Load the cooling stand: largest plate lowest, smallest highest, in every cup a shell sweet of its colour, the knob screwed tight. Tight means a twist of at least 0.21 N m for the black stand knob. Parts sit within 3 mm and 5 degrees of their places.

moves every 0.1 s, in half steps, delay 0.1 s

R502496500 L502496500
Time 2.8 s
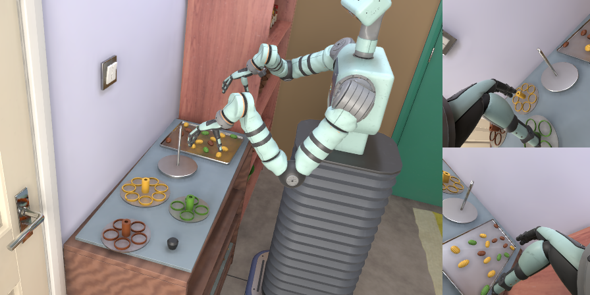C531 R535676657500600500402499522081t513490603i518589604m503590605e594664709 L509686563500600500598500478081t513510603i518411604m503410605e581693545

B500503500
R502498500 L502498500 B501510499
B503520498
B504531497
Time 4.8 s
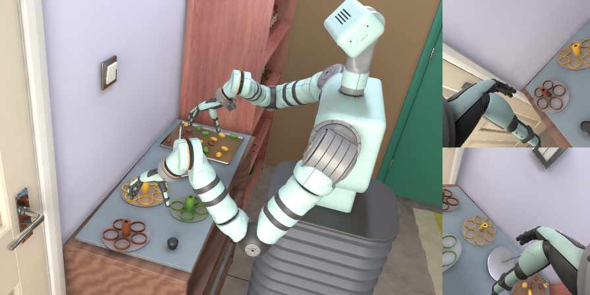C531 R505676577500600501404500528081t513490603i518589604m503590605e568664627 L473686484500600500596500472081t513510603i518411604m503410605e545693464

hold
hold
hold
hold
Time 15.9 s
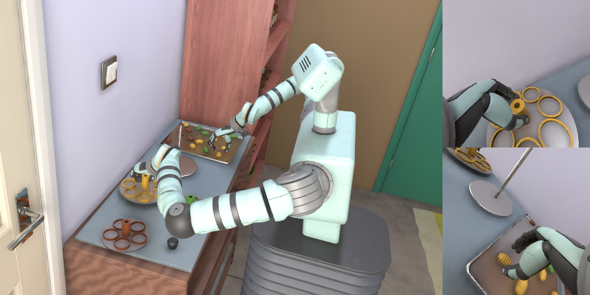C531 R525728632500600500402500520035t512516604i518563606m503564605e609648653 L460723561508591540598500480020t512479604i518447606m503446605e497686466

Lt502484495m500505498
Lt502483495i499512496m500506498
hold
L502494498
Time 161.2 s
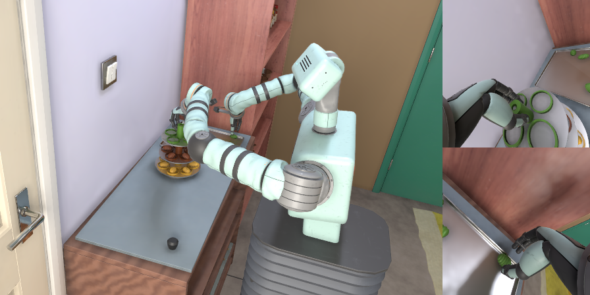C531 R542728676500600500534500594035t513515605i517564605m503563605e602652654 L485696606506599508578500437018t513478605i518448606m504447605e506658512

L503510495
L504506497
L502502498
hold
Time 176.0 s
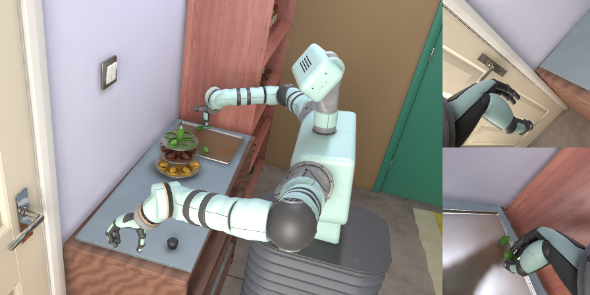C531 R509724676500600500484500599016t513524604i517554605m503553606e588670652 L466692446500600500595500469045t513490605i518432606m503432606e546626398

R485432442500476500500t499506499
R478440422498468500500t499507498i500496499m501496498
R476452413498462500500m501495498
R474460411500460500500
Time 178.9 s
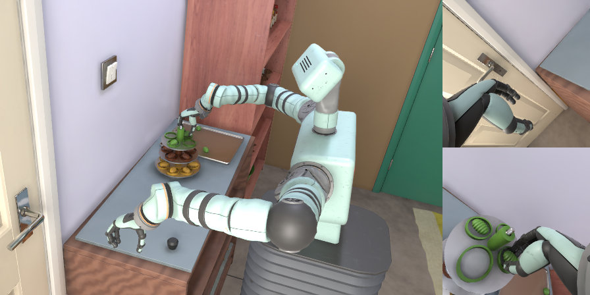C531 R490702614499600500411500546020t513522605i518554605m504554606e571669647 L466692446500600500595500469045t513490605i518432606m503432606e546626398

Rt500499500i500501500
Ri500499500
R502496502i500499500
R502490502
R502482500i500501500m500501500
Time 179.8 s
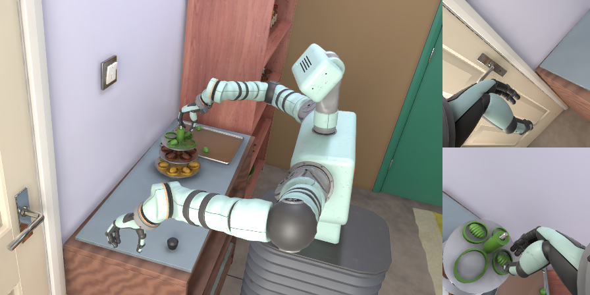C531 R490697614499600500411499546023t513521605i518556605m504556606e571667648 L466692446500600500595500469045t513490605i518432606m503432606e546626398

R502488502t500501500
hold
hold
hold
R504500524500494500500t500495500i500505500m500506499
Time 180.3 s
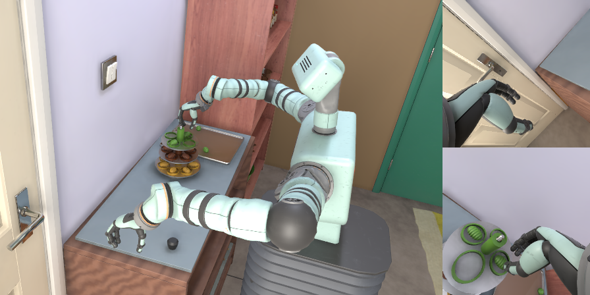C531 R490695614499600500411500546022t513522605i518557605m504557606e571665648 L466692446500600500595500469045t513490605i518432606m503432606e546626398

R504502552502488498500t500493500i500507500m500507499
R508508578502484500500m500506500
R513516595502482500500
R518522600504480499500e559510513
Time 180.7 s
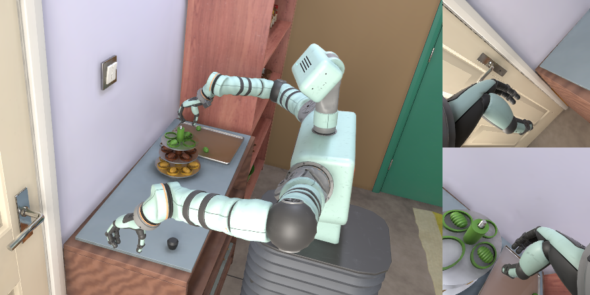C531 R491697627501600501407500538034t513516605i518563605m504563605e578665650 L466692446500600500595500469045t513490605i518432606m503432606e546626398

R519526598504480499500
R519530598504480499500
R519530596504480501500
R519530598504480501500
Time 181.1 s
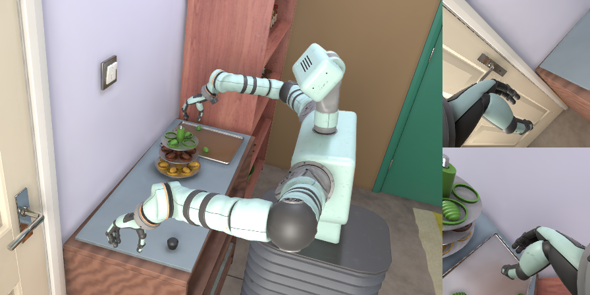C531 R495704649501600503403500523036t512515605i518563605m504563606e589667653 L466692446500600500595500469045t513490605i518432606m503432606e546626398

R519530598504480499500
R521532598506480499500
R521536594506480501500
R517546586504482501500
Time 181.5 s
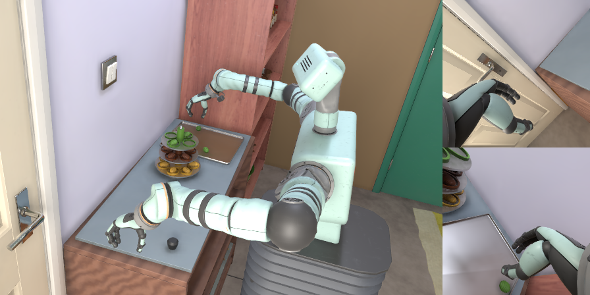C531 R499712671501600506400500508036t513515605i518563605m504563606e594669653 L466692446500600500595500469045t513490605i518432606m503432606e546626398

R516556574504484501500
R512558551504490501500
R506550527504494499500
R504534510
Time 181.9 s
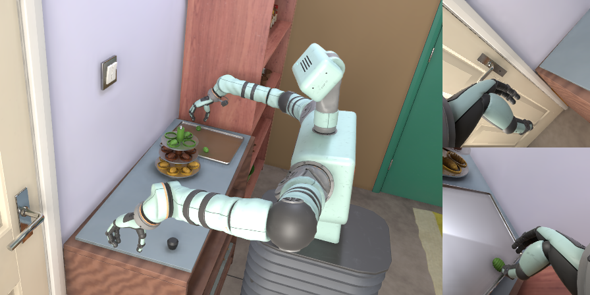C531 R502724685499600507400500499036t513515605i518563605m504563606e591676651 L466692446500600500595500469045t513490605i518432606m503432606e546626398

R502520502
R502508500
hold
hold
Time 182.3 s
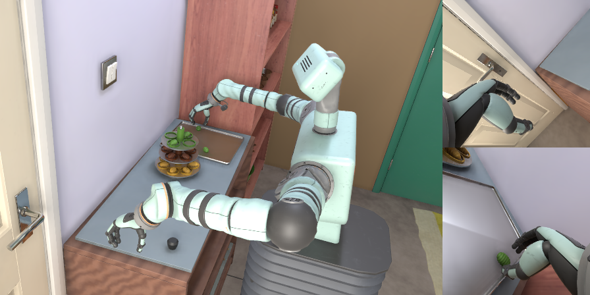C531 R502729686500600508400500498036t513515605i518563605m504563606e589679649 L466692446500600500595500469045t513490605i518432606m503432606e546626398

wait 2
R499496496
hold
R502496498
hold
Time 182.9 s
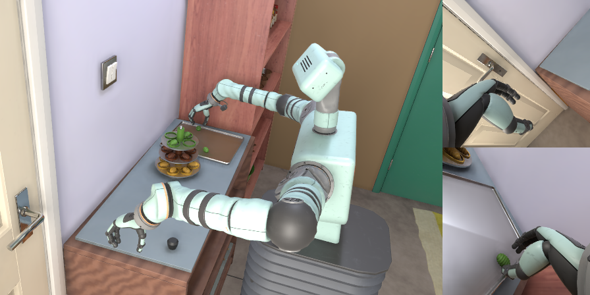C531 R502728686500600508400500498036t513515605i518563605m504563606e589679649 L466692446500600500595500469045t513490605i518432606m503432606e546626398

hold
R502510500500498500500t500504500i500498500m500497500
R502522500t500506500i500496500m500494500
R502522500t500506500i500496500
R504516499500498502500t500505500i500496500m500494500
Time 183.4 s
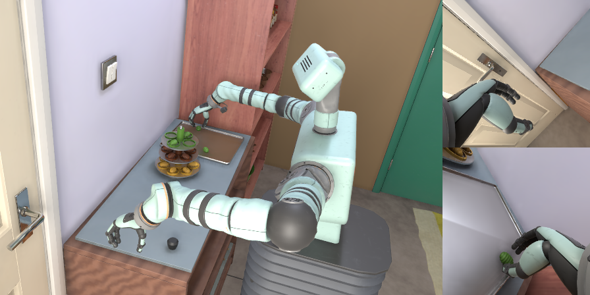C531 R502732686500600508400500497029t513519605i518561605m504560606e588681649 L466692446500600500595500469045t513490605i518432606m503432606e546626398

R504508497t500505500i500496500m500494500
R502500498t500504500i500496500m500494500
Rt500504500i500496500m500494500
Rt500499499i500496500m500499499
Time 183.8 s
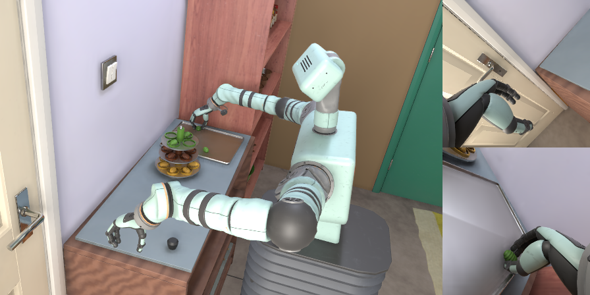C531 R502734686499600508400500496018t513524605i518556605m504553606e588682648 L466692446500600500595500469045t513490605i518432606m503432606e546626398

R502492500t500499500i500496500m500500499
R502484500i500496500
R502468498i500495500
R502460498t500502500i500499500
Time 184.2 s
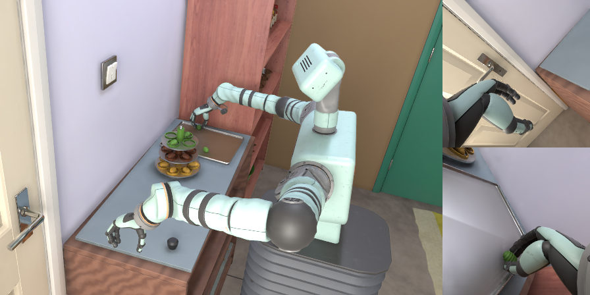C531 R502732686499600508400500496018t513522605i518552605m503553605e588682649 L466692446500600500595500469045t513490605i518432606m503432606e546626398

R502470500t500506498i500498499m500499499
Rt501510498i500497499m500498500
Rt501507499i500497499
Rt501506499i500496499m500498500
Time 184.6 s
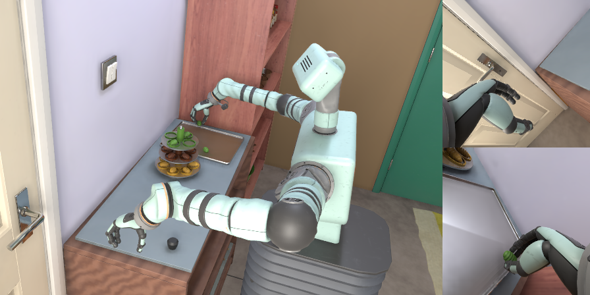C531 R502727686499600508400499496016t513524604i518552605m503553605e589679650 L466692446500600500595500469045t513490605i518432606m503432606e546626398

hold
Rt501506499i500494499m500497499
R501488496
R501472494500498500500t501507498i499494498m500497499
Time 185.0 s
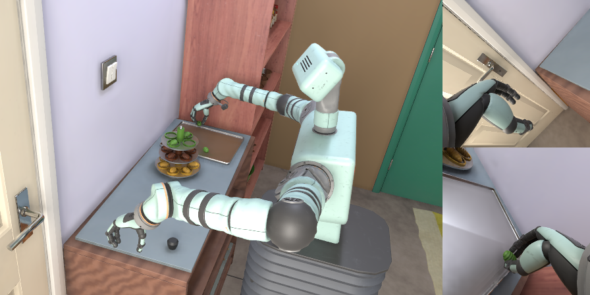C531 R502727686499600508400499496015t513524605i518552606m503552605e589679650 L466692446500600500595500469045t513490605i518432606m503432606e546626398

R497454480500492498500
R487440455500484500500
R479438432498476500500
R475448415496468499500
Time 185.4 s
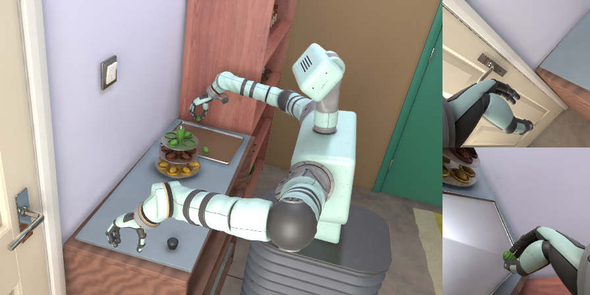C531 R500717679499600508401500487015t513524604i517551605m503552605e590676651 L466692446500600500595500469045t513490605i518432606m503432606e546626398

R473460407496464499500
R471468403496462499500
R471470401496462499500
R471468401496464501500
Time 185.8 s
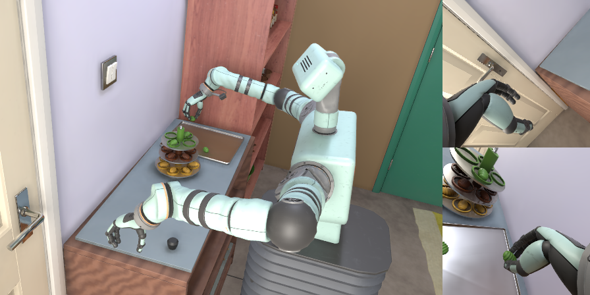C531 R492708656498600505409501458015t513524604i517551605m503552605e584674650 L466692446500600500595500469045t513490605i518432606m503432606e546626398

R471468403496464499500
R471470403496462499500
R471470403496462499500
R469468404498464498500
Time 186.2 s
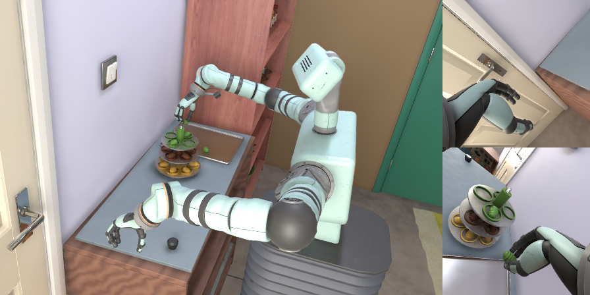C531 R485702635498600502424500435015t513524604i517551605m503552605e573673647 L466692446500600500595500470045t513490605i518432606m503432606e546626398

R469472404498464498500
R471478405498464498500
R475490419498470498500
R483508440498478498500
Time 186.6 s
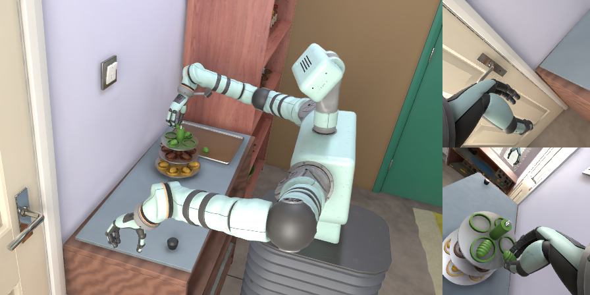C531 R479698617499600501442501419015t513524604i517551605m503552605e563673642 L466692446500600500595500470045t513490605i518432606m503432606e546626398

R490518463498486498500
R498518484498494500500
R502510498
hold
